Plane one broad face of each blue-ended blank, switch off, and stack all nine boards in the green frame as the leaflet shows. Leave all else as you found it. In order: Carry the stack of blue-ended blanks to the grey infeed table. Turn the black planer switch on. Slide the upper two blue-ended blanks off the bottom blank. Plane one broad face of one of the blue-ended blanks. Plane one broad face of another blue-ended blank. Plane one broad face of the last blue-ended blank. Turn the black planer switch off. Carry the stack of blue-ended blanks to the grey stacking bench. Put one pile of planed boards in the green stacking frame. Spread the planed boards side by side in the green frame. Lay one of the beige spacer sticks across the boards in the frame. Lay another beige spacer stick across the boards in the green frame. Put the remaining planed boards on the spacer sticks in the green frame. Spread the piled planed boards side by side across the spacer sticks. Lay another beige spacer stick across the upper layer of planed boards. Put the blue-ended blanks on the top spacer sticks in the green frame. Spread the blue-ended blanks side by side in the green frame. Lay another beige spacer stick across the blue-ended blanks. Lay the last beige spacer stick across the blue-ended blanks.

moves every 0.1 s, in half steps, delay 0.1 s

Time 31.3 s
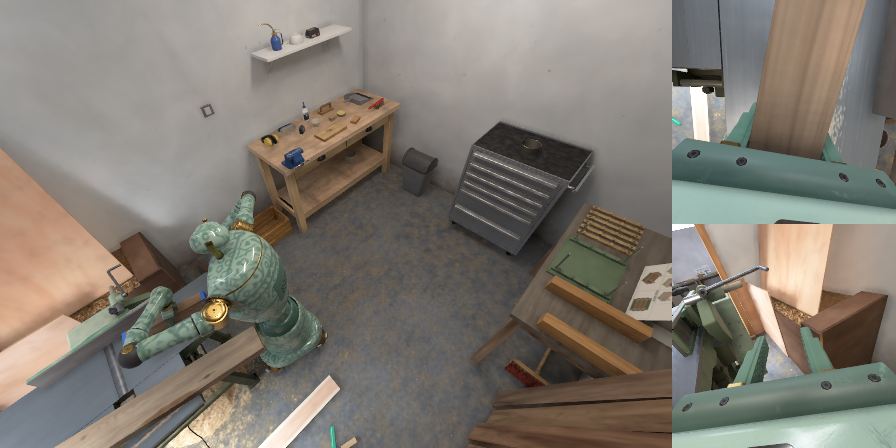C548 R235836512406513468468501595042e333789569 L252833384476596483444501583055e281765324

R560576447496482504500 L470536406498482502500
R560578447498482504500 L470540408500480502500
R560578447499484506500 L472544412500480500500
R562578447499484506500 L478550434498486500500
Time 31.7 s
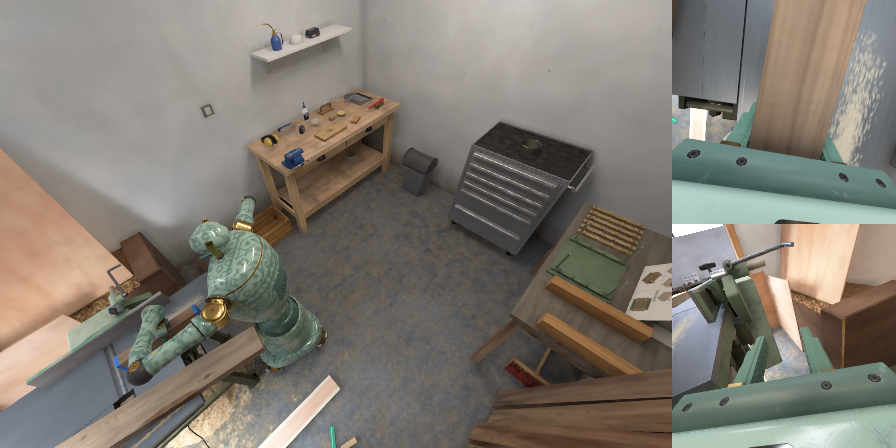C548 R246851502410509458458502591042e332796567 L246842367478596480435501576055e288771315

R562578447496482504500 L486554459
R560578447496480504500e484558473 L495544484
R557578443497480506500e481560468 L502530496
R553578439499482506500e483566461 L502514502
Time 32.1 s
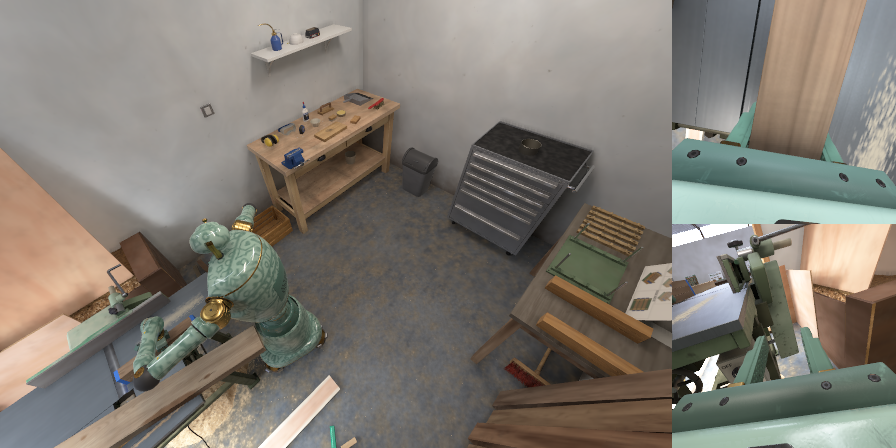C548 R260869490416504445445502584042e328811561 L244855359479595478432502573055e292779312

R549580438498484504500 L502506502
R540580434498486504500
R534578433498488504500
R530578429500488502500
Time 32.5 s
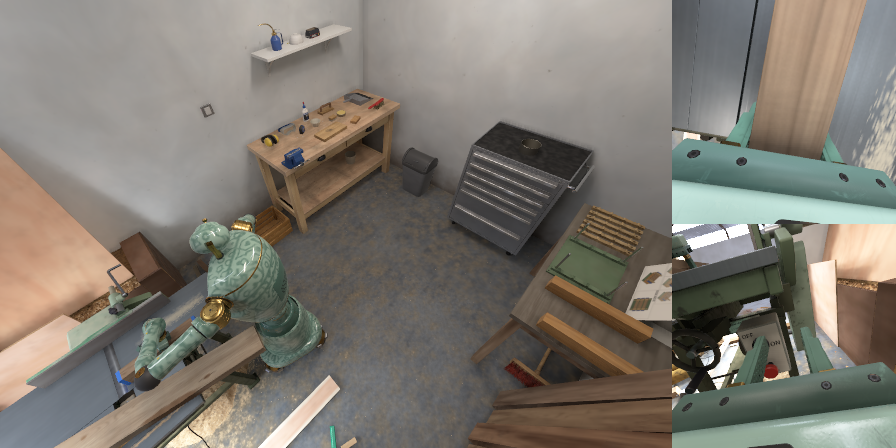C548 R267884478422501438438501578042e327822553 L244856359479595478432502573055e292780312

R524574430500488502500
R517558442500492502500
R511540459500494502500
R506520479
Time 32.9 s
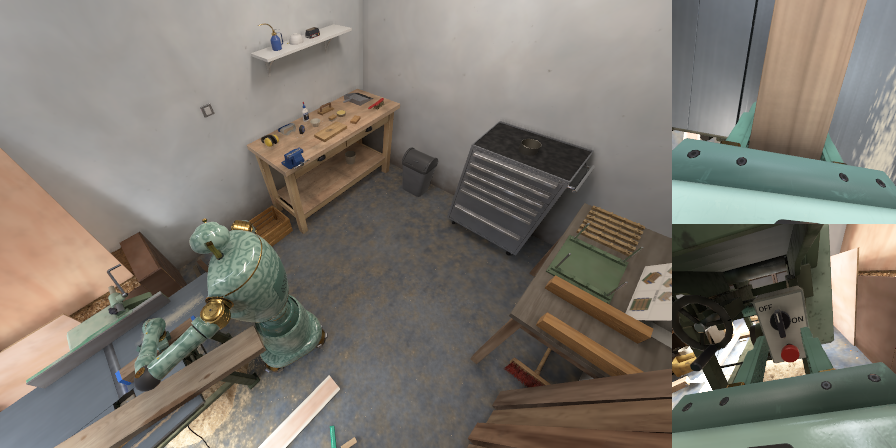C548 R272898464427498432432500573042e325837537 L244856359479595478432502573055e291780312

hold
hold
hold
hold
R485500487 L502498502500500500510
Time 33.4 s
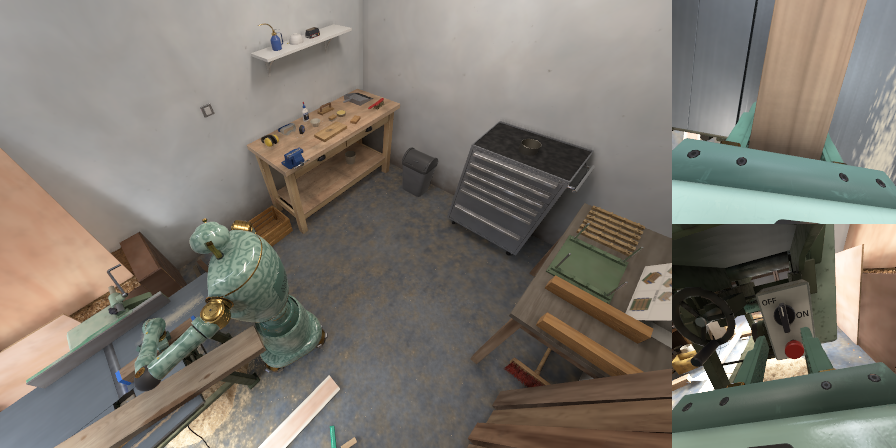C548 R272899463427499432432500573042e325838536 L244856359479595478432502573055e291780312

R467500471 L502498502500500500504
R450500454 L502498500
R439500445 L502498498
R448500452 L502486498
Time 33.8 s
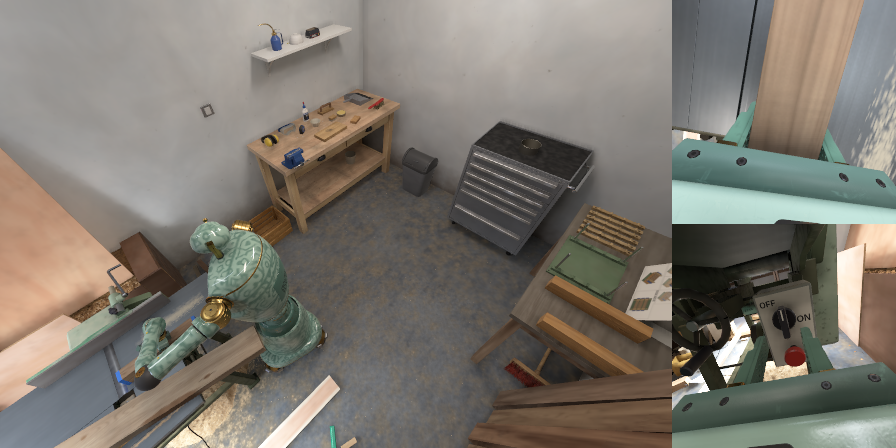C548 R264900456427499432432500573042e320840530 L244856360479595478432501573059e292780312

R465498469 L502472500
R481498484 L502466500
R487498491 L500466500500500502500
L500478500
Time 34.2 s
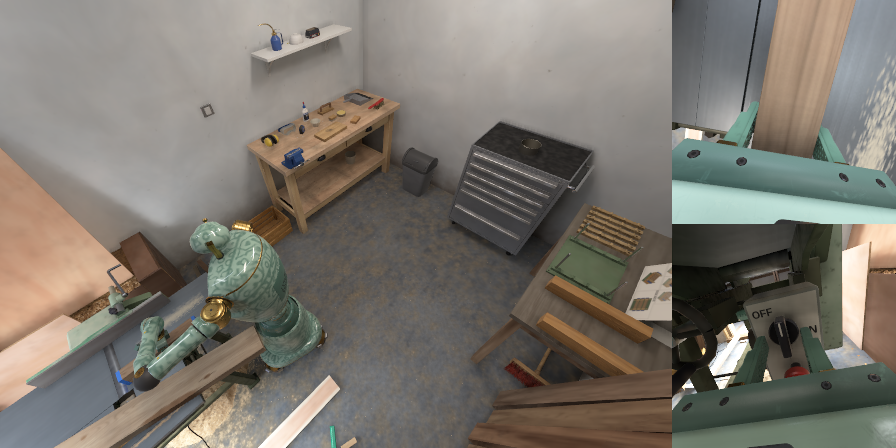C548 R258899450427499432432500573042e317841526 L244851359479595478432501573059e292777311

R500498498
hold
R500500500500500500460
R500500500500500500460
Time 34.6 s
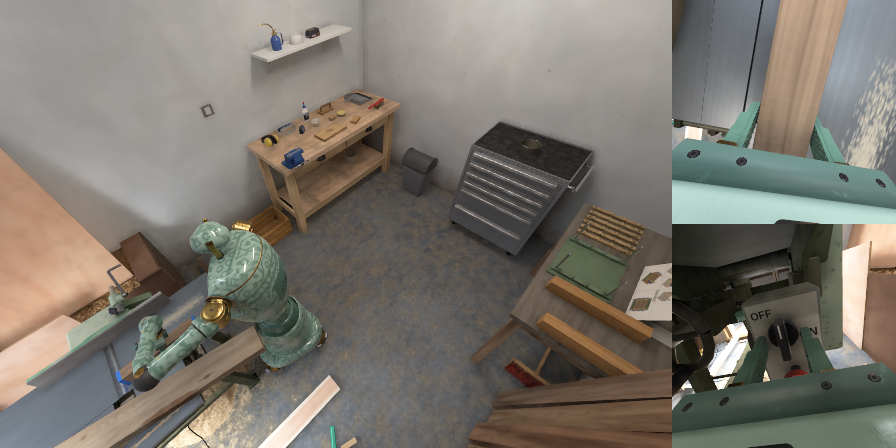C548 R257899449427499432432500573042e317841526 L243849359478595478432501573059e293776311

R500498500500500500460
R498498502
R498498502498500498500 L500500500500500500460
R498498502487500487500 L500498500500500500460
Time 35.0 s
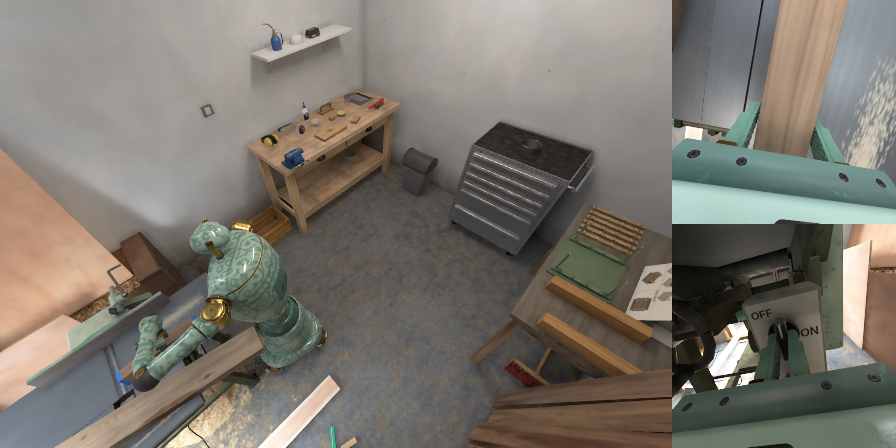C548 R257900449427499432432500573012e317842526 L244849359478595478432501573059e293776311

R498498502470500473500 L500498500500500500460
R498498502448500450500 L500498500500500500490
R498498502428500432500 L500498500500500500490
R498498502419500425500 L500498500500500500490
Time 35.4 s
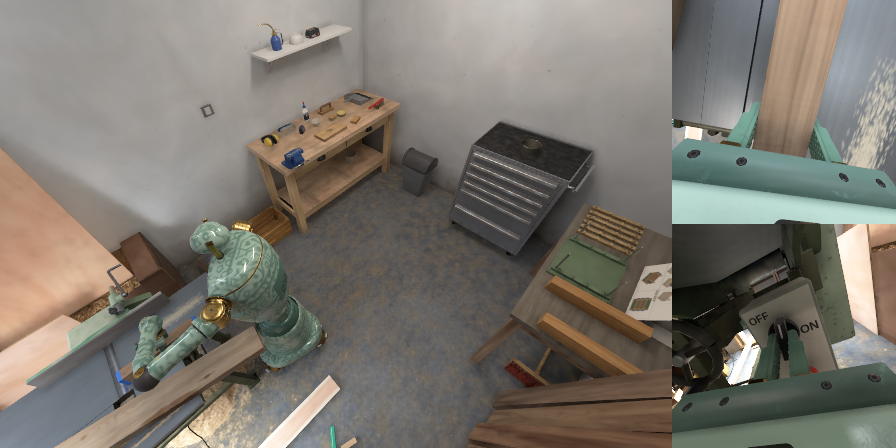C548 R257900449427499432436536568012e316842526 L243849359478595478432501573055e293776311

R498498502417500423500e490496501
R498498502419500423500 L497490506
R498498502421500426500 L492484519
R498498502435500439500 L478484546
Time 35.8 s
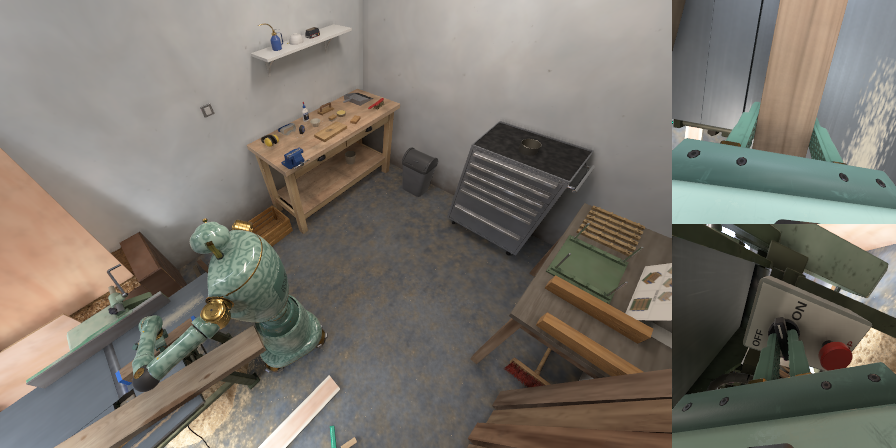C548 R257900449427499432472592529012e315841526 L243849360479595479432501573055e291776312

R498498502452500454500 L466484569
R498498502472500474500 L459490584
R498498502489500491530 L461496580
L475510556
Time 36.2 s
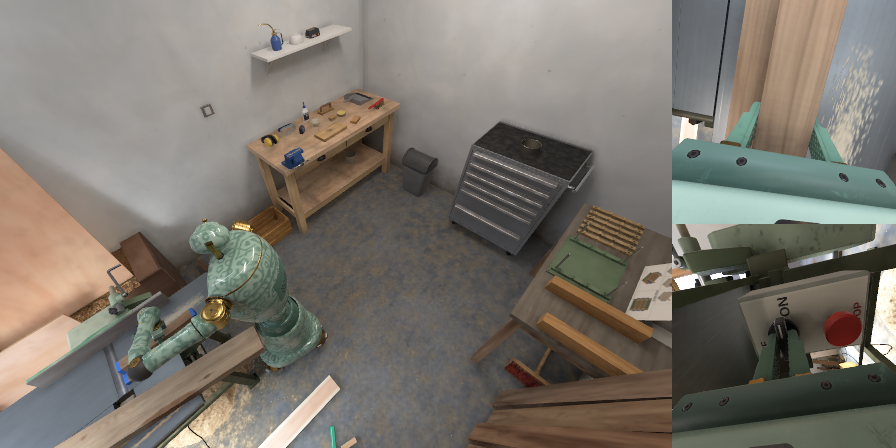C548 R257899449427499432499600500015e315841526 L236847374479595478431501573055e279775325

L487522531
L497528510
L500524500
L502516500
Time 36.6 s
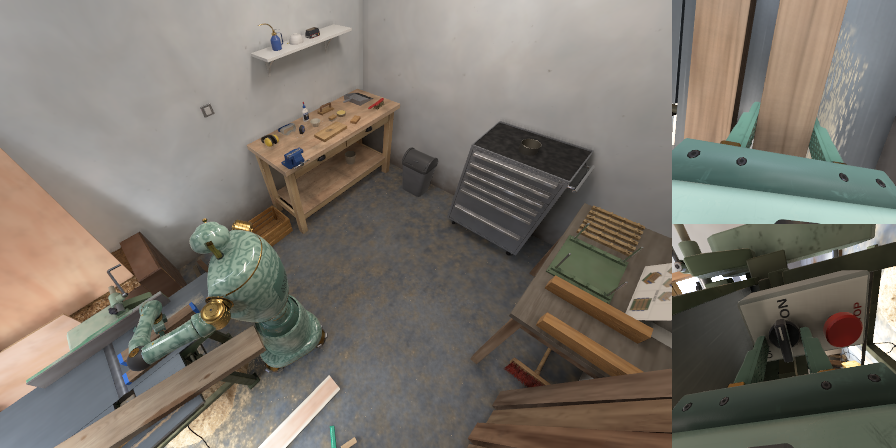C548 R257899449427499432499600500042e315841526 L233853380478595478432501573055e277779329

L502508500
hold
hold
hold
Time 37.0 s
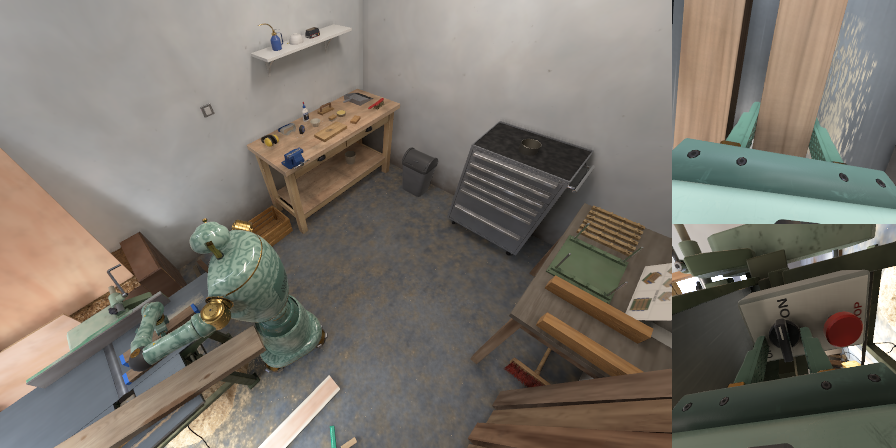C548 R257899449427499432499600499042e315841526 L233855380478595478432501573055e277780329

hold
hold
hold
hold
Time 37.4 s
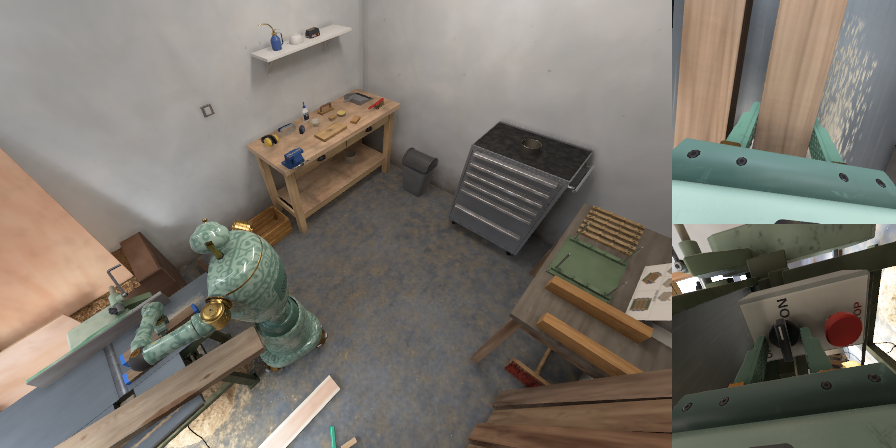C548 R257899449427499432499600499042e315841526 L233855380478595478432501573055e277780329

L502500500500500500513
hold
L502500500
L502486500
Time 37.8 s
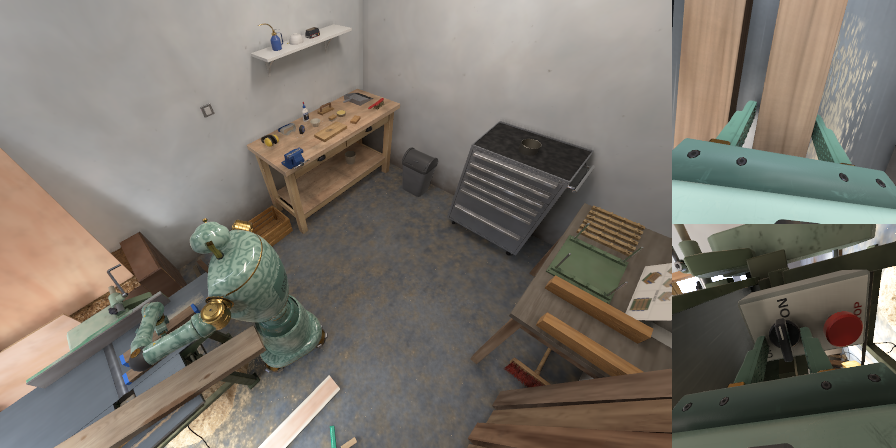C548 R257899449427499432499600499042e315841526 L233855380478595478432501573068e277780329

L502468500
L504448500
L510438499498500500500
L524450498493500507500
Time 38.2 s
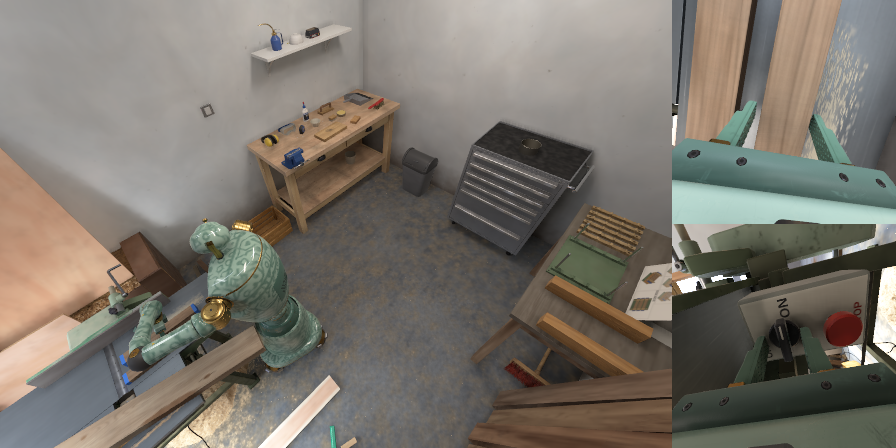C548 R257899449427499432499600499042e315841526 L233848380478595478432501573068e277775328

L538472497487500515500e502466500
L554490493480500522500
L568494492476500524504
L576494493474500526500
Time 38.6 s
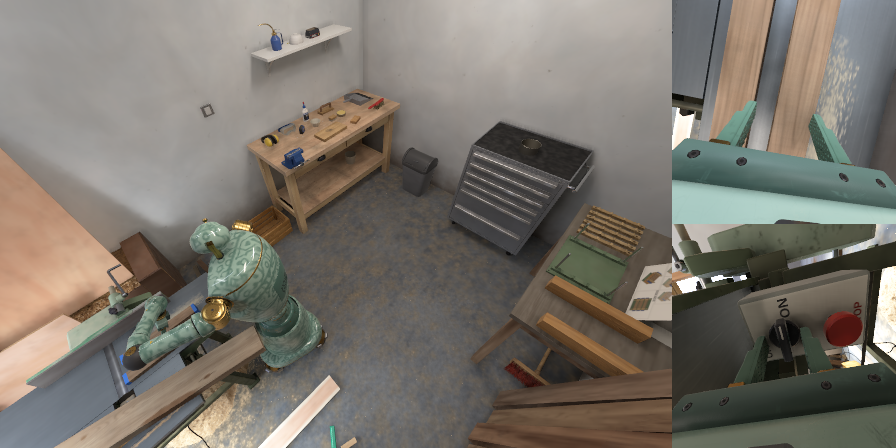C548 R257899449427499432499600499042e315841526 L242842379467589468432500573070e277769330

L578494495474500526500
L570498494476500524500
L558506495480500520500
L544516496485500515500
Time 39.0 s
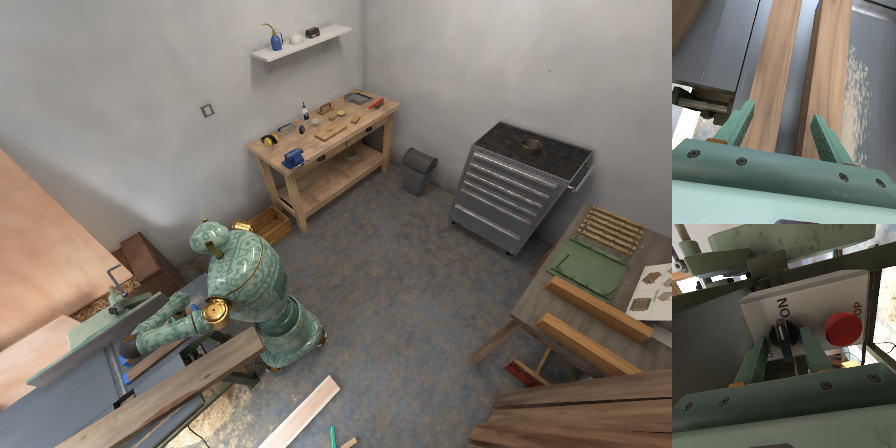C548 R257899449427499432499600499042e315841526 L255842378453576456432500573072e273764338

L532526497489498511500
L520524496
hold
hold
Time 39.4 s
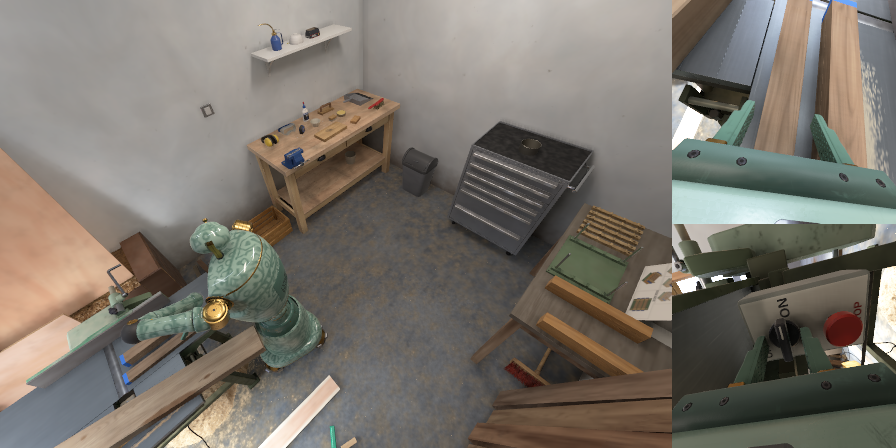C548 R257899449427499432499600499042e315841526 L262846377446568450432500573072e268764351

hold
hold
hold
hold
